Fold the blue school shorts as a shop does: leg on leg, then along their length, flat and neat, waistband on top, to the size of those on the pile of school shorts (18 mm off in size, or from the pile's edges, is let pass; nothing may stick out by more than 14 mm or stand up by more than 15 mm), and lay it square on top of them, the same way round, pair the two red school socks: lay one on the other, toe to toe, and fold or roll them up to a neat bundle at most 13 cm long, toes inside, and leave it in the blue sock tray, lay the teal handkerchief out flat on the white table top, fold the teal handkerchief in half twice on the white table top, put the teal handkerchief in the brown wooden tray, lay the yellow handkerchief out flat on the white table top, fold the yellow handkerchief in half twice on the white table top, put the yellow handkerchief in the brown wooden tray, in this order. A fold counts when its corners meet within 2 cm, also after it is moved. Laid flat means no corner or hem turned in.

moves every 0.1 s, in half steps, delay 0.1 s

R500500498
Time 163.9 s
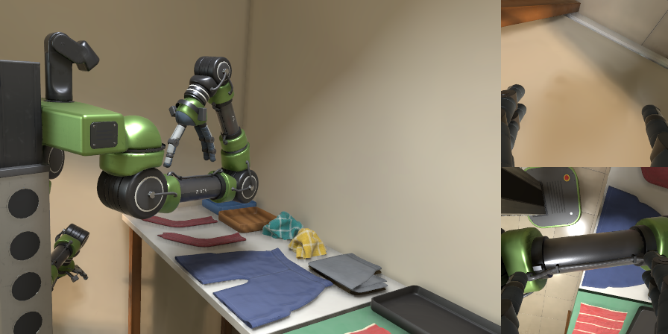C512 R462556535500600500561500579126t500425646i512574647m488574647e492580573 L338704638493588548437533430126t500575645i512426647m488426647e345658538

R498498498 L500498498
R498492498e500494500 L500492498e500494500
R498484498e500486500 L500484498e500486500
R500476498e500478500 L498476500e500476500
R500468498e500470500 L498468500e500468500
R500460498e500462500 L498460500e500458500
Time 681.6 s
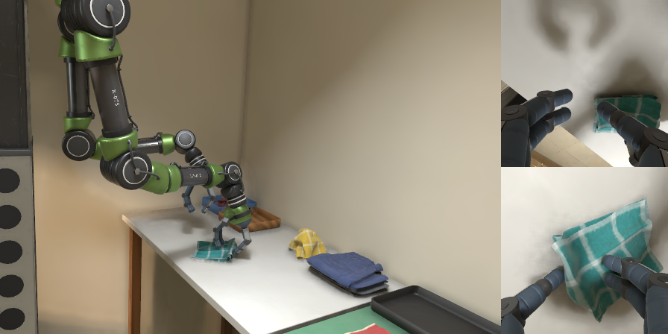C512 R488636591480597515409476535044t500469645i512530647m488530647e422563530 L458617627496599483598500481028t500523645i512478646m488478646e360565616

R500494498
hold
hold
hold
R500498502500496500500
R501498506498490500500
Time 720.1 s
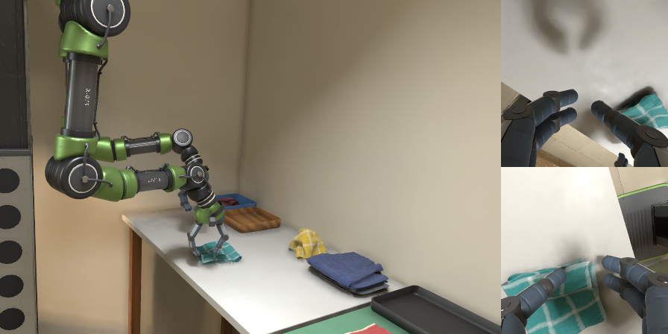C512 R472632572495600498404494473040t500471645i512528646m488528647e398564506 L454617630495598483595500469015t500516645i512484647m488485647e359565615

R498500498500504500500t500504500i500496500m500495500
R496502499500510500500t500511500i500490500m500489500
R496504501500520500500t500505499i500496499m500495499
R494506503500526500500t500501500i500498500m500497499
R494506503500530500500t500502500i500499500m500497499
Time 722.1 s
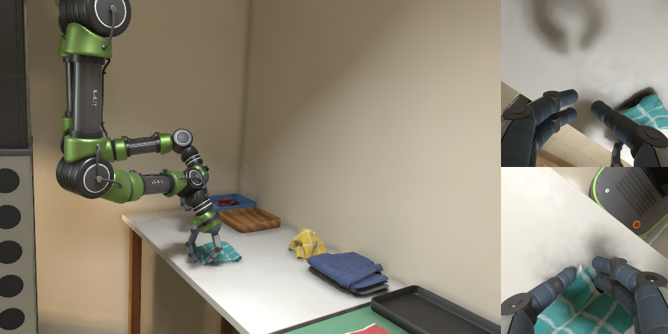C512 R469640573494600502404494528018t500482646i512517647m488517647e404565510 L454617630494598483595500469015t500516645i512484647m488485647e359565615

R500510500
R498508498
hold
Rt500498501
hold
Rt500497501
hold
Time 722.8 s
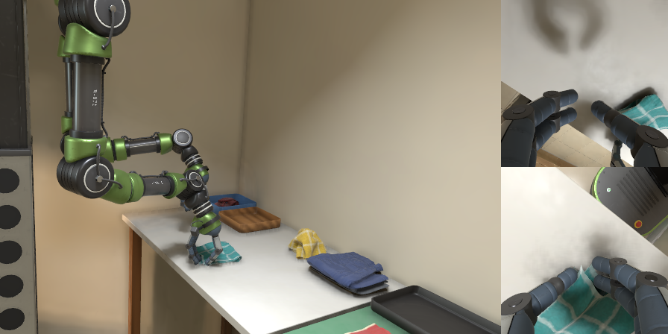C512 R470641573495600502404495528017t500483645i512517647m488517647e404565511 L453617630494598483595500469015t500516645i512484647m488485647e359565615

hold
Rt500503501i500495500m500495500
hold
Rt500503501i500495500m500495500
Rt500504501i500496500m500495500
Rt500507498i500494498m500494498
Rt500515493i500487495m500487495
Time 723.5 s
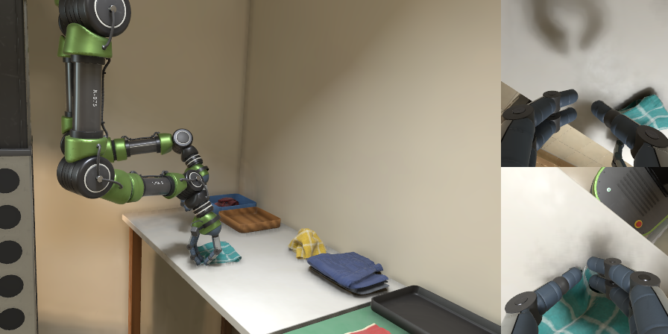C512 R470641573495600502404495528005t500489645i512511647m488511647e404565511 L454617630494598483595500469015t500516645i512484647m488485647e359565615

R496506499t500516492i500485494m500486494
Rt500509496i500491497m500491497
Rt500505498i500497499m500494498
Rt500502500i500499500m500495499
Rt500501500i500501500m500497499
Rt500499501i500501501m500499500
Rt500498501i500501500
Rt500497502i500502501m500500501
Rm500501501
Rt500497502i500502501
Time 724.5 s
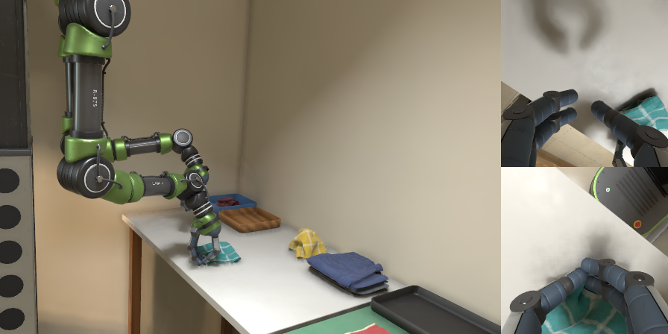C512 R470641573494600502404494528000t500494643i512506645m488507645e404565511 L453617630494598483595500469015t500516645i512484647m488485647e359565615

hold
hold
R498498498
R498492498
R498488498
R498484498
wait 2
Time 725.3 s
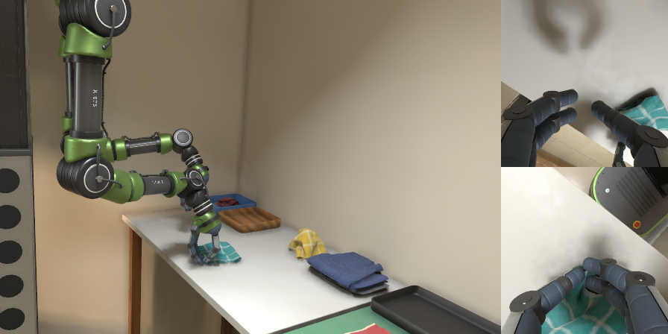C512 R470640573494600502404494528000t500492645i512507646m488507646e404565511 L454617630494598483595500469015t500516645i512484647m488485647e359565615

hold
hold
R500496500t500498501i500502501m500502501
R500494500t500490501i500510501m500510501
R498488500t500483501i500518501m500517501
R498486498t500482500i500518500m500518500
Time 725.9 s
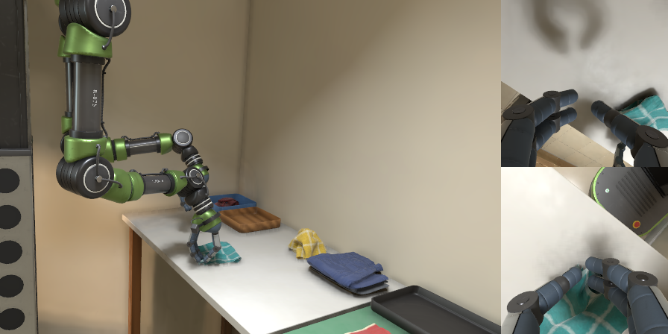C512 R470639573494600502404494528010t500486646i512512647m488513647e404565510 L454617630494598483595500469015t500516645i512484647m488485647e359565615

R498484498
R498484498
R498484498
R498484500
R498484500
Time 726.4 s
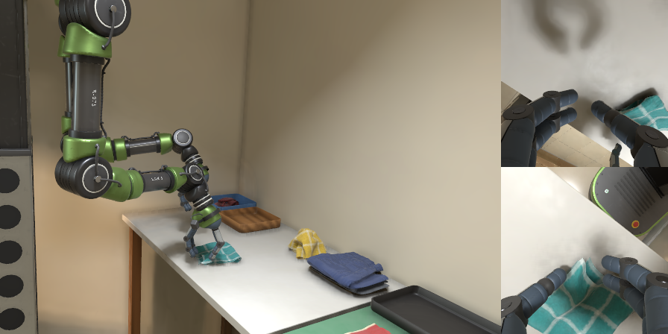C512 R469635573494600502404494528040t500471646i512527647m488528647e403565510 L454617630494598483595500469015t500516645i512484647m488485647e359565615

R498484498
R500486498
R500488498
hold
hold
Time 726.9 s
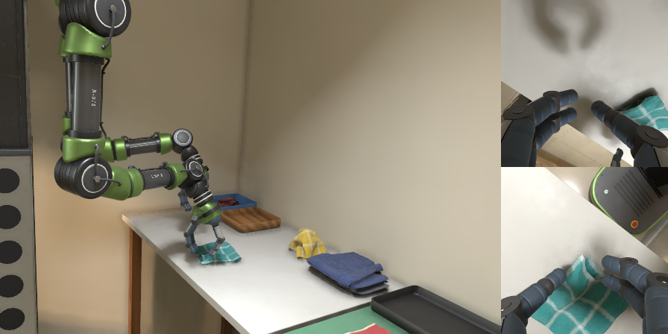C512 R470632573494600502404494528040t500471646i512528647m488528647e403565510 L454617630494598483595500469015t500516645i512484647m488485647e359565615

hold
R499496506500494500500t500505500i500496500m500496500
R502492512500486498500t500506500i500495500m500495500
R504488524500476498500t500506500i500495500m500495500
R506486529500470498500t500503499i500498500m500498500
R507486533500464498500t500509497i500493498m500493498
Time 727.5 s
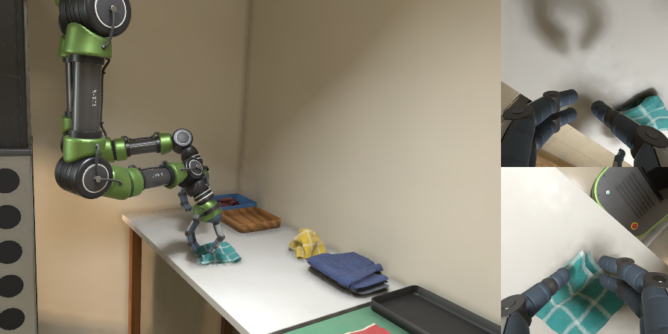C512 R470631575495600501402495521031t500476646i512523647m488524647e403565510 L454617630494598483595500469015t500516645i512484647m488485647e359565615

R507488535500462498500t500504499i500498499m500498499
R507492535499462496500t500506498i500495499m500495499
R507496535502464498500t500496501i500502501m500501501
R510500537502464498500i500502501
R512502541502464498500
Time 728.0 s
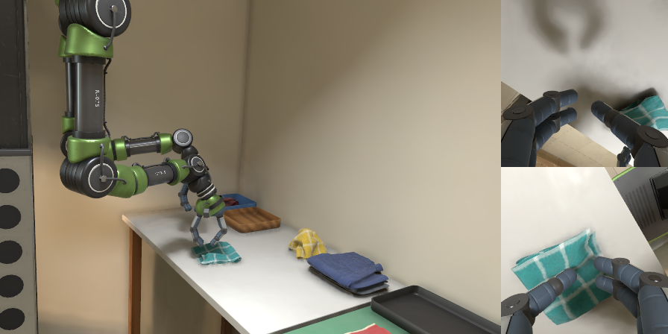C512 R472629582496600499400496494020t500482644i512519646m488519646e405565512 L454617630494598483595500469015t500516645i512484647m488485647e359565615

R513506543500464498500
R510512541500464500500
R510514537502464500500
R509518531502464500500
R505524519502472498500
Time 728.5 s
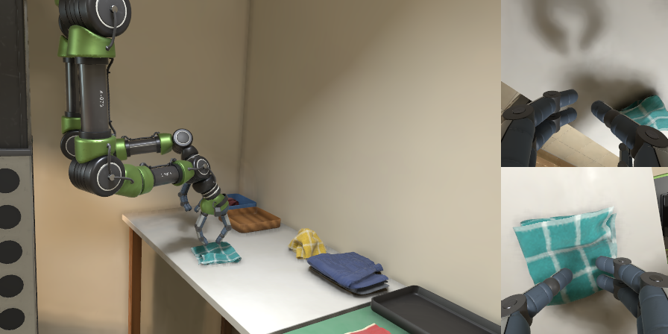C512 R475631591497600499405497468026t500478645i512521646m488521646e409565517 L454617630494598483595500469015t500516645i512484647m488485647e359565615

R503530510502480498500
R500530502
R500526500
R498522498500500500500
R498520498
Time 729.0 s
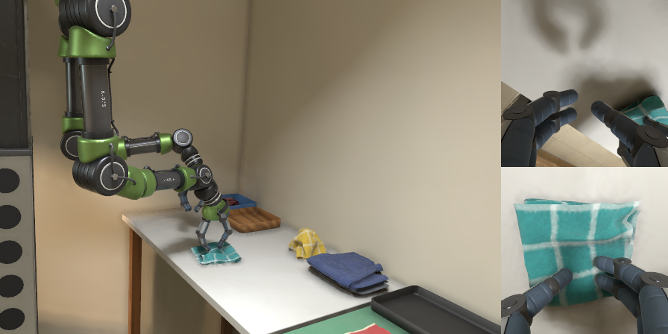C512 R476637594498600499411498455026t500478645i512521646m488521646e410565519 L453617630494598483595500469015t500516645i512484647m488485647e359565615

R498518498
R500514500
hold
R500504498
R498504498t500499501
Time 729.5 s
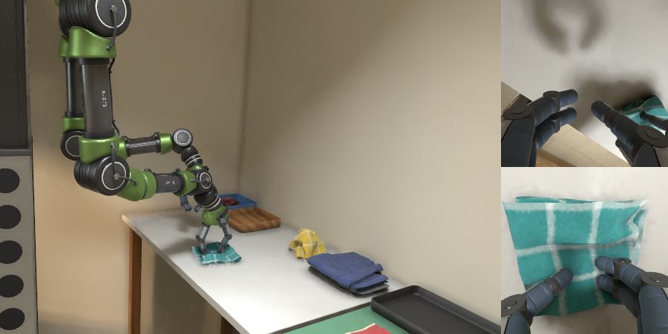C512 R476641594498600499411498455025t500478645i512521646m488521646e411565519 L453617630494598483595500469015t500516645i512484647m488485647e359565615

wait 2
R493504495
R489504492500498502500
R480504487t500498501
R475504482500496502500
R471504480498496500500
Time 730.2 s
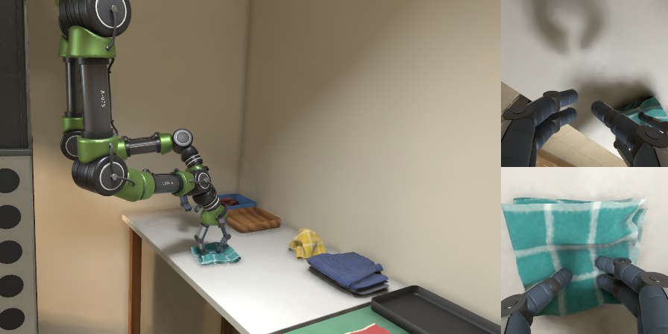C512 R474641593498600499411498454027t500477646i512521646m488521646e410565518 L454617630494598483595500469015t500516645i512484647m488485647e359565615

R470504478498494500500
R470506478
R470504478500496502500t500501500
R471504480500496502500
R470504478498496502500
